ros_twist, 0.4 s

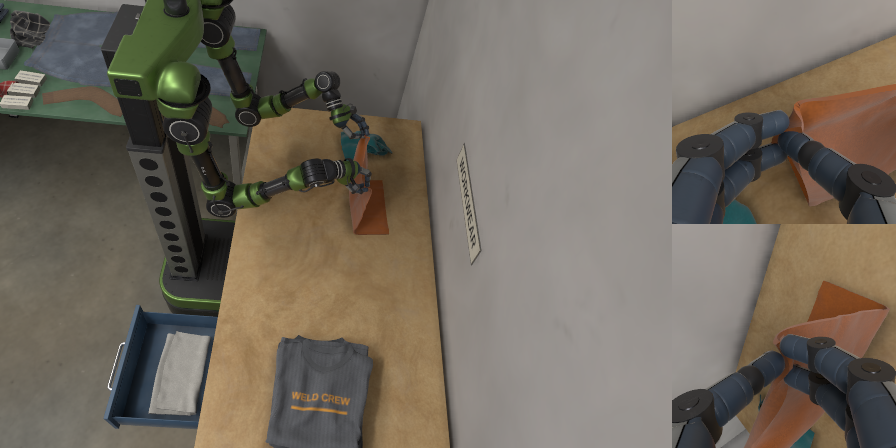R 630 -142 1097, 62 18 -77, -65 -43 -63, 0, tips 0 -8 145, 12 6 147, -12 6 147. L 625 107 1098, 80 -14 -58, -37 -89 -28, 0, tips 0 5 145, 12 -5 147, -12 -4 146. Base. Camera 425 -1239 2432, 7 57 -82, 99 3 10

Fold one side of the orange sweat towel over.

right_twist: {linear: {x: -0.108, y: -0.003, z: -0.093}, angular: {x: -0.04, y: 0.16, z: -0.01}}
right_gripper: {position: 0.000}
right_thumb: {thumb_x: 0.000, thumb_y: 0.000, thumb_z: 0.000}
right_index: {index_x: 0.000, index_y: 0.000, index_z: 0.000}
right_middle: {middle_x: 0.000, middle_y: 0.000, middle_z: 0.000}
left_twist: {linear: {x: -0.109, y: -0.001, z: -0.093}, angular: {x: -0.04, y: 0.21, z: 0.08}}
left_gripper: {position: 0.000}
left_thumb: {thumb_x: 0.000, thumb_y: 0.000, thumb_z: 0.000}
left_index: {index_x: 0.000, index_y: 0.000, index_z: 0.000}
left_middle: {middle_x: 0.000, middle_y: 0.000, middle_z: 0.000}
cmd_vel: {linear: {x: 0.000, y: 0.000}, angular: {z: 0.000}}
